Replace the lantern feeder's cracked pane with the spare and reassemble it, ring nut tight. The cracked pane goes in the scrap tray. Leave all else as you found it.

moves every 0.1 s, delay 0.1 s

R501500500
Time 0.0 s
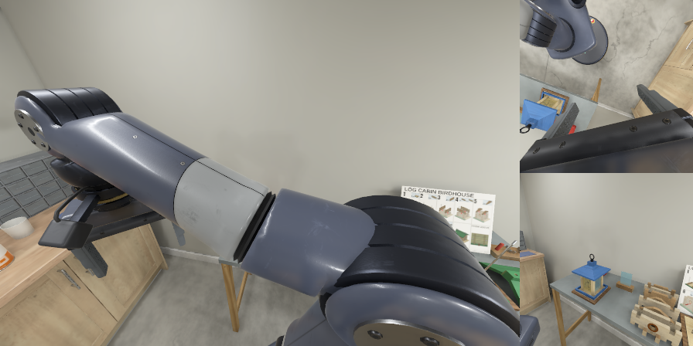C529 R450569296500600500414500449110e527532268 E471529

B501500497
B503500488
B507501475
B510501463
B513501452
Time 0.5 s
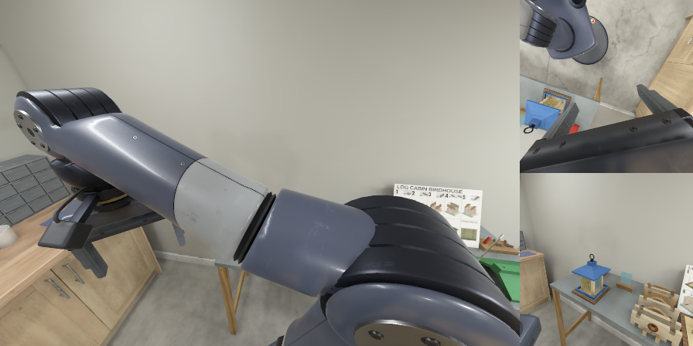C529 R450569296500600500414500449110e527532268 E471529

B515501443
B517502435
B518502428
B519502426
B520501423
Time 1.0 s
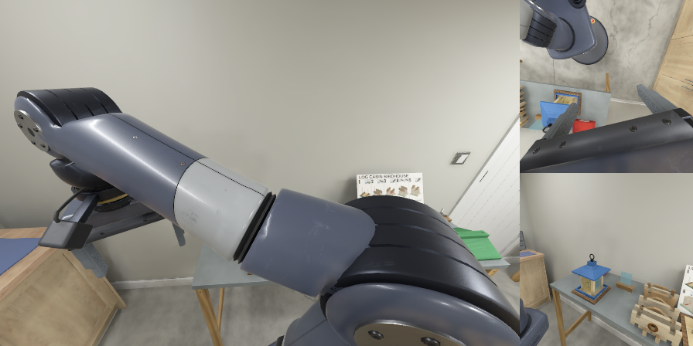C529 R450569296500600500414500449110e527532268 E471529

B520501425
B520501426
B518502432
B516502439
B514501446
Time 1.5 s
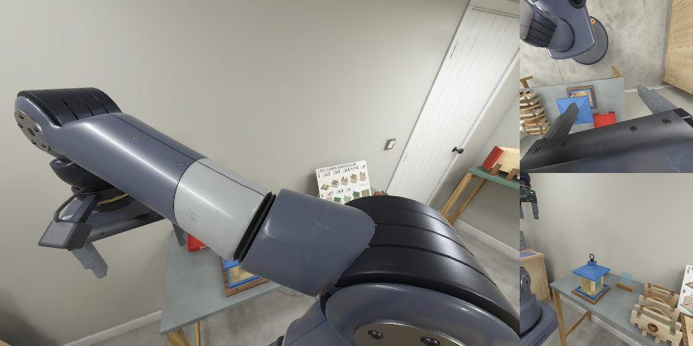C529 R450569296500600500414500449110e527532268 E471529

B512501456
B508501469
R501499500 B505501480
hold
hold
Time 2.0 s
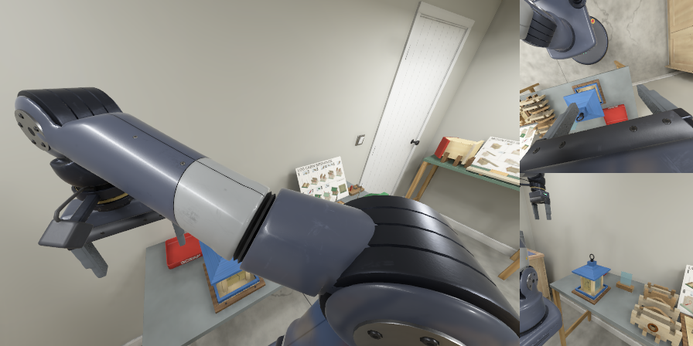C529 R450569296500600500414500449110e527532268 E471529

hold
hold
hold
E509510
E529534
E552562
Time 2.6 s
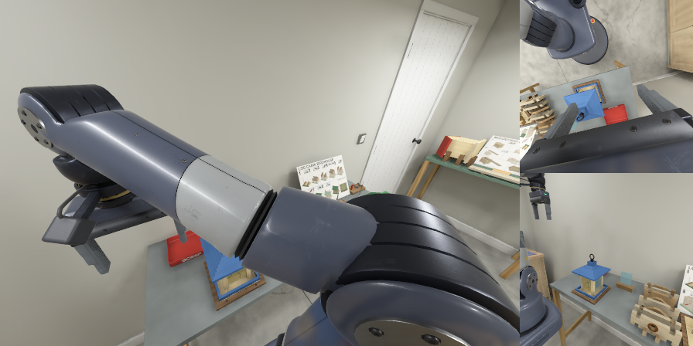C532 R453568298500600500412500452110e528531268 E473532

E564577
E559570
E538545
hold
hold
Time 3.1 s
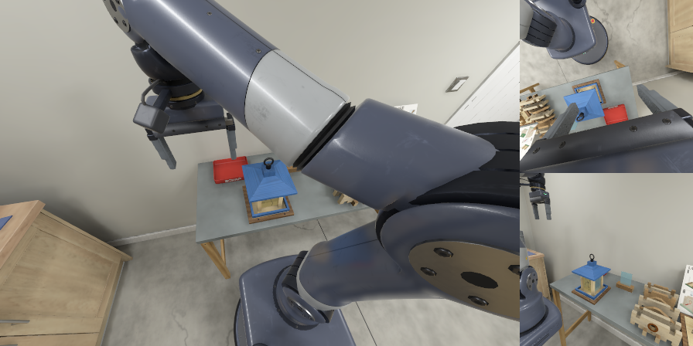C549 R473561312500600500403500477110e538524263 E488550

hold
hold
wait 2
R508506510500507500460
R515512520500516500460
R522518529500523500460
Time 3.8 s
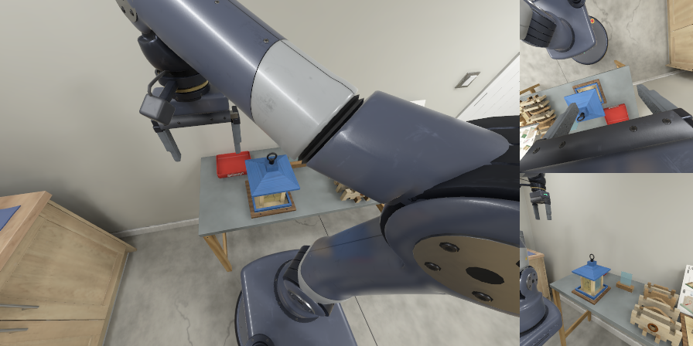C550 R476563315500600500401500485105e538524262 E488550

R525521535500528500460
R527523539500530500460
R528524540500530500460
R528524540501531500462
R528524539501531499500
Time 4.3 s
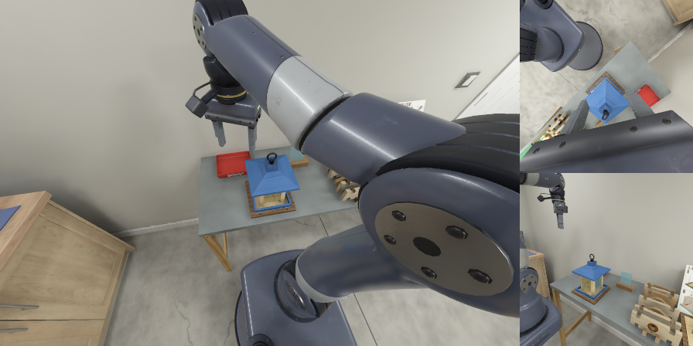C550 R489575335499600499407500537060e534524265 E488550

R528524539501531499500
R528524539501531499500
R528524539500531500500
R527525538500530500500
R526527536501530499500
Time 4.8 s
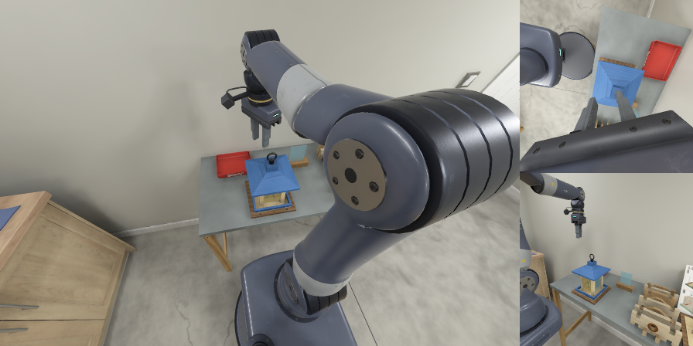C550 R503588356499600499444501583035e530525279 E488550

R522529530501528499500
R515531520501517500500
R509533512501507500500
R503525504
R501516501
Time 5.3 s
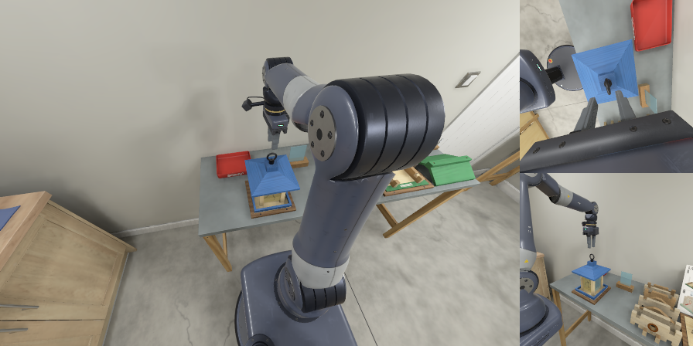C550 R511604368500600500474500596035e529527289 E488550

R501508500
R501504500
hold
R500500499
hold
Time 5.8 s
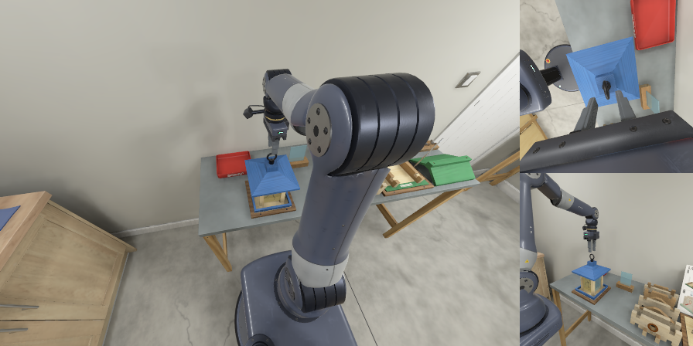C550 R511608369500600500473500596035e528527289 E488550

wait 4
R502499499
hold
hold
hold
R500510499500501500489
R500520499500502500500
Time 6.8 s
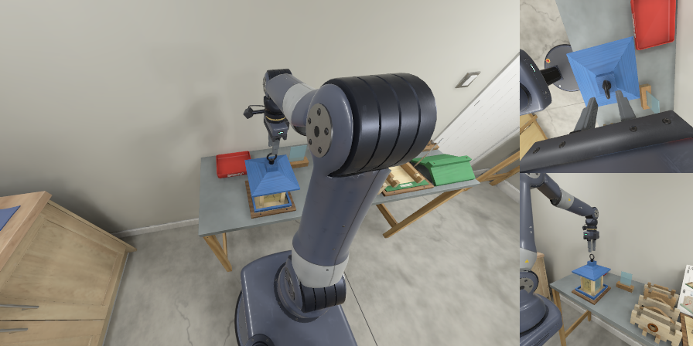C550 R512608369500600500474500596035e528527289 E488550

R500525500500503500500
R501525500500503500500
R501520500500502500500
R501513499500502500500
R500506499
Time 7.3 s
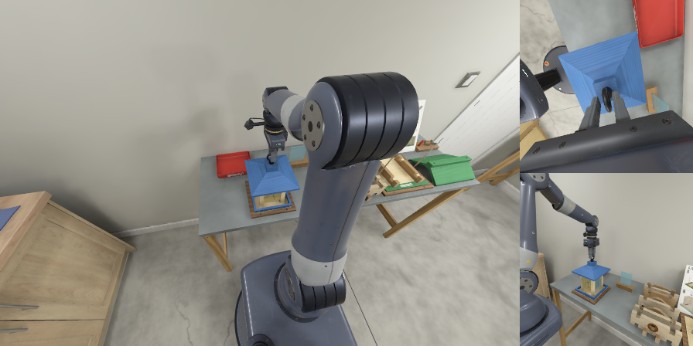C550 R511620369500600500478500598024e528528293 E488550

hold
hold
R501499500500500500476
hold
hold
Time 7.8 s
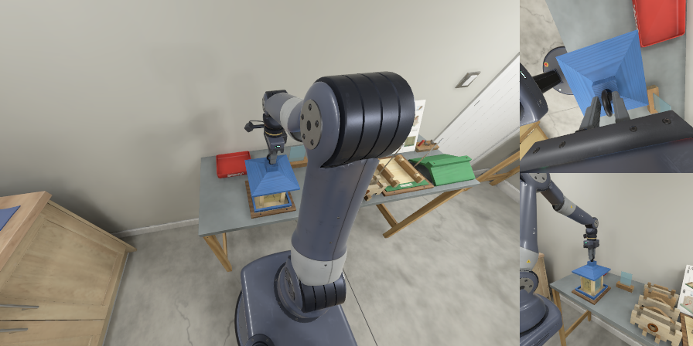C550 R511621369500600500479500598015e528528294 E488550

hold
hold
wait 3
R501500498500483500500
R501500498500466500500
R501500498500456500500
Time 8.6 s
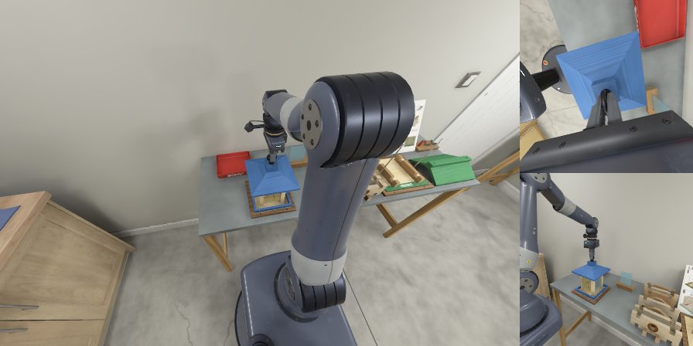C550 R511621369500600500463500593008e528528293 E488550

R501500499500451500500
R501500499499448500500
R501500498499448500500
R501500498500449500500
R501500498500449500500
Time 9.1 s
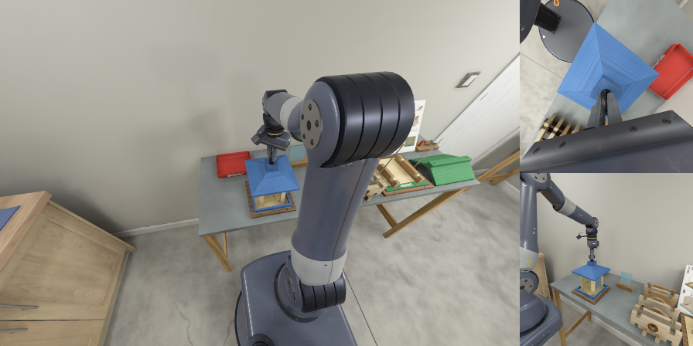C550 R511621369500600500404500527008e528528293 E488550

R501500498499448500500
R502500498499448500500
R502500498500447500500
R502500498500448500500
R502500499500449500500
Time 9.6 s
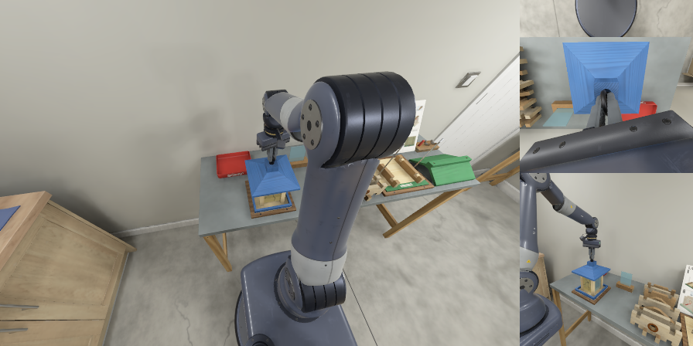C550 R511621369500600500423500436008e528528293 E488550

R502500499500449500500
R502500499500448500500
R502500499500449500500
R502500499500449500500
R502500499500448500500
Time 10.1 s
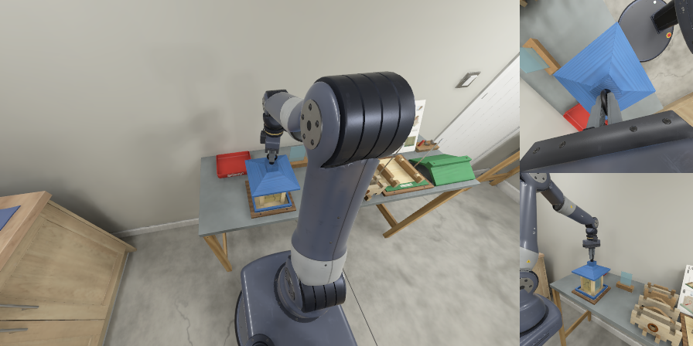C550 R511621369500600500508500400008e528528294 E488550

R502500499500448500500
R502500499500449500500
R502500499500449500500
R502500500500449500500
R502500500500453500500
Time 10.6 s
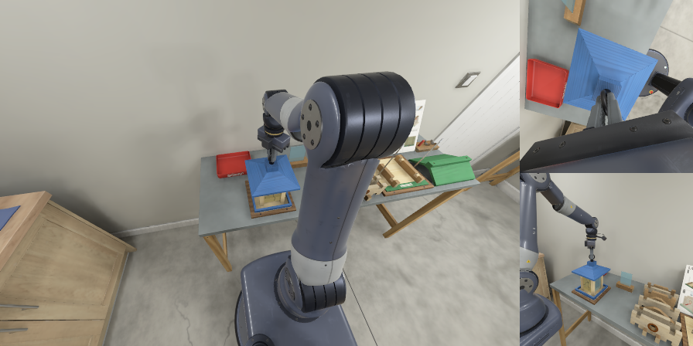C550 R511621368500600500587500450008e528528293 E488550

R502500500500464500540
R502500500500494500540
R501500500500526500540
R501499500500545500539
R501499500500552500500
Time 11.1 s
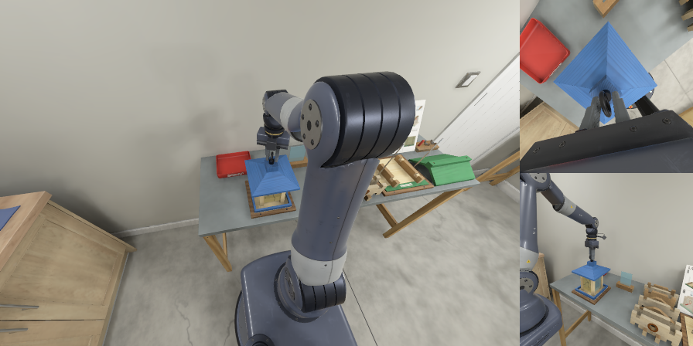C550 R511621368500600500592500461033e528528294 E488550

R501500499500555500500
R500500499500556500500
R500499499500555500500
R500499500500555500500
R501500500500556500500
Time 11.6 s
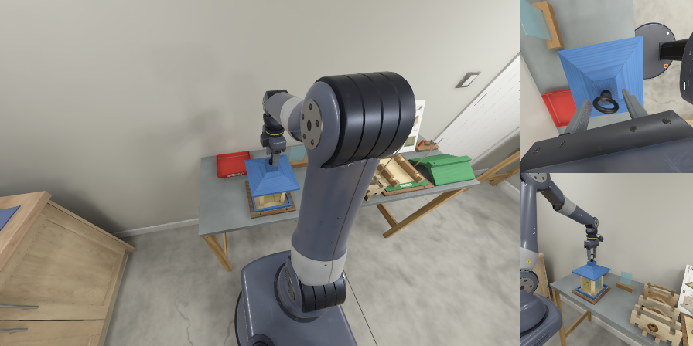C550 R511621368500600500514500401058e528528293 E488550

R501500500500556500500
R501500499500554500500
R500499499500556500460
R500499499500555500460
R500499500500554500460
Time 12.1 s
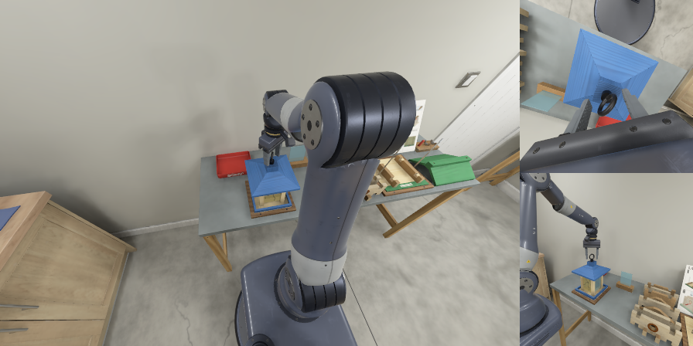C550 R511621368500600500421500439052e528528293 E488550

R501500500500549500460
R501500499500539500461
R501500499500508500500
R500499500500475500500
R501499500500455500500
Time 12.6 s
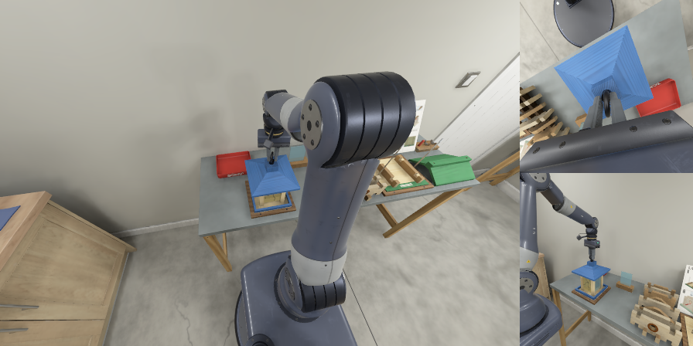C550 R511621368500600500401500487008e528528294 E488550

R501499500500447500500
R501499500500444500500
R501499500500444500500
R501499500500445500500
R501499499500445500500
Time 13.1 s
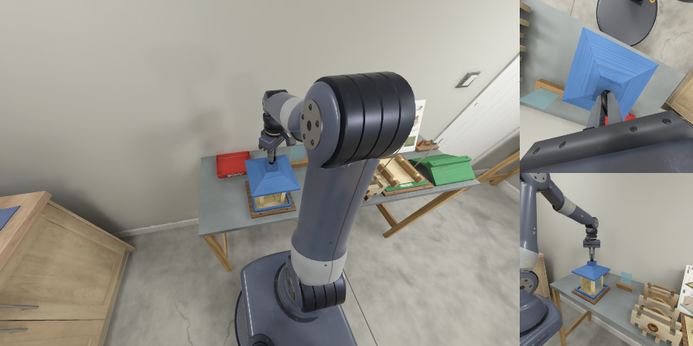C550 R511621369500600500457500410008e528528294 E488550

R501499499500444500500
R501499499500445500500
R501499499500445500500
R501499499500445500500
R501499499500445500500
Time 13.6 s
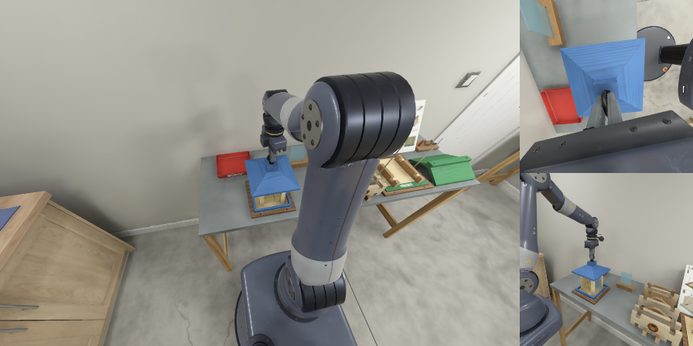C550 R511621369500600500556500417008e528528293 E488550

R501499499500445500500
R501499498500450500500
R501499498500460500540
R501500498500492500540
R501500499500526500540
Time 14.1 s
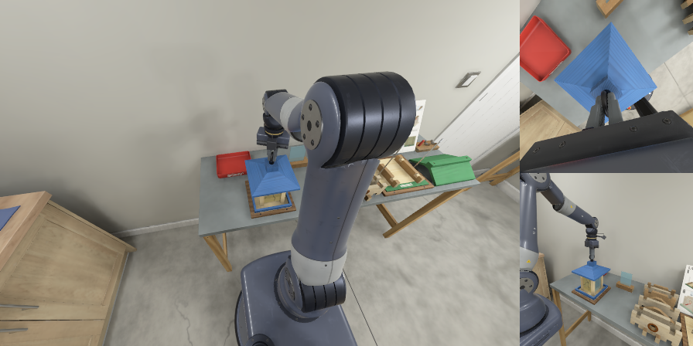C550 R511621368500600500599500487018e528528293 E488550

R501500500500545500535
R501499500500553500500
R500499500500555500500
R500499499500555500500
R500500499500555500500
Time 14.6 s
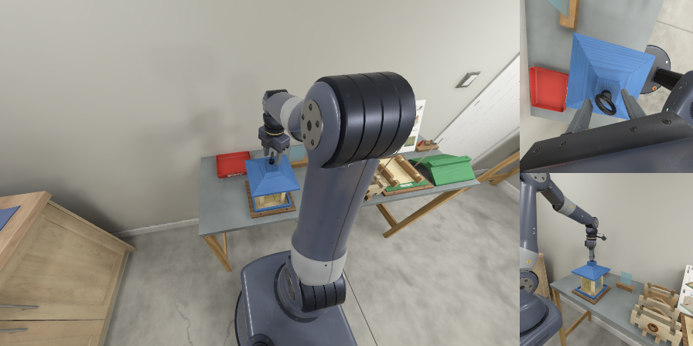C550 R511621369500600500552500415058e528528293 E488550

R501500499500555500500
R501500500500556500500
R501500500500555500500
R501499499500556500500
R500499499500555500460
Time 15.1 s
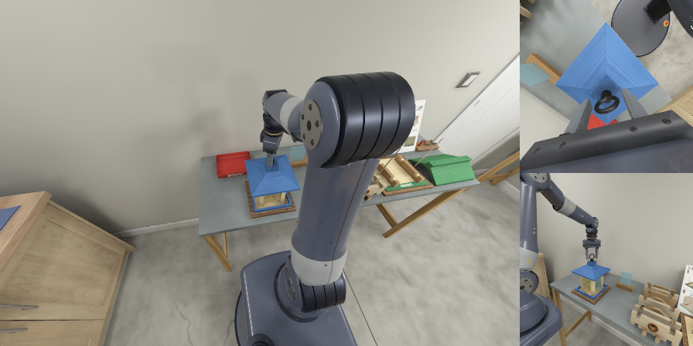C550 R511621369500600500453500412058e528528293 E488550

R500500499500555500460
R501500500500554500460
R501500500500550500460
R501499500500543500463
R500499499500525500500
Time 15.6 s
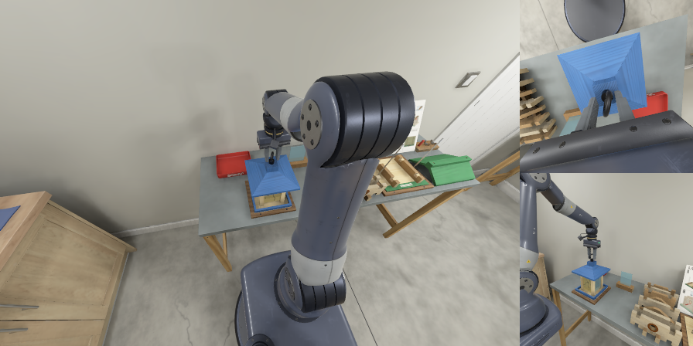C550 R511621369500600499400500490024e528528294 E488550

R500500499500509500500
R501500499
hold
R501500499500499500500
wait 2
R501500499500482500500
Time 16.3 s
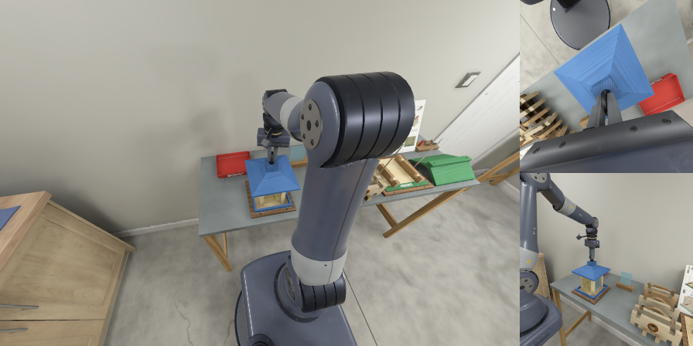C550 R511621369500600500400500505008e528528294 E488550

R501500499500463500500
R501500499500453500500
R501500499500448500500
R501500499500446500500
R501500499500445500500
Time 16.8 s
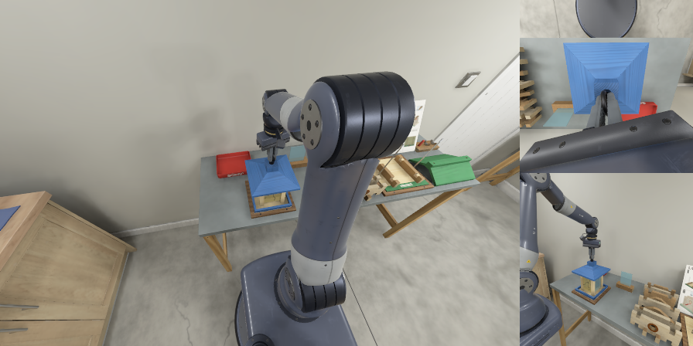C550 R511621369500600500424500435008e528528293 E488550

R501500499500444500500
R501500499500444500500
R501500499500446500500
R501500499500444500500
R501500499500444500500
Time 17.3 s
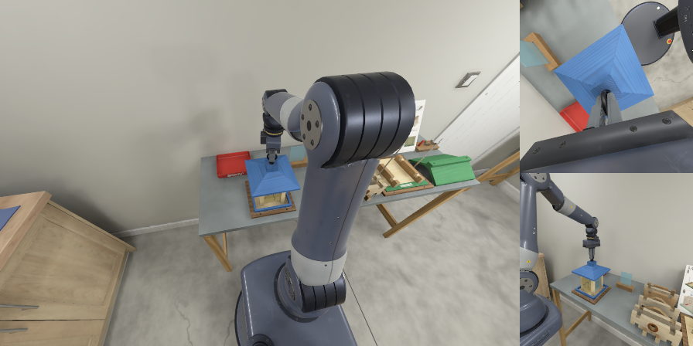C550 R511621369500600500518500402008e528528293 E488550

R501500499500445500500
R501500499500444500500
R501500499500446500500
R501500499500450500500
R501500499500461500540
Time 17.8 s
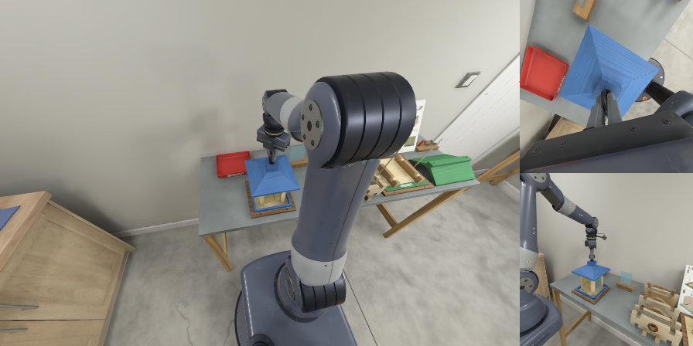C550 R511621369500600500593500464008e528528293 E488550

R501500499500492500540
R501500499500526500540
R501499500500545500540
R501499500500553500500
R501500500500555500500
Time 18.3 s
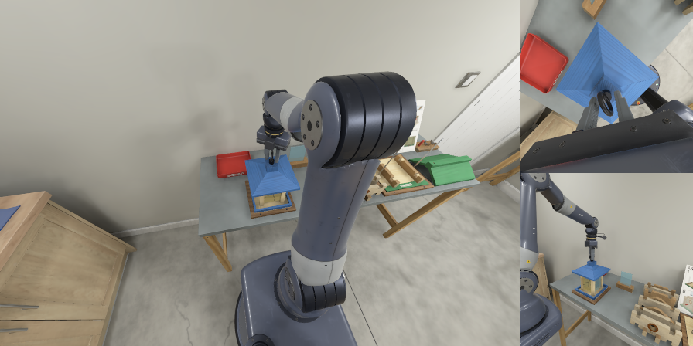C550 R511621368500600500582500443040e528528293 E488550

R500500500500555500500
R500499500500555500500
R500499499500555500500
R501500499500555500500
R501500499500555500500
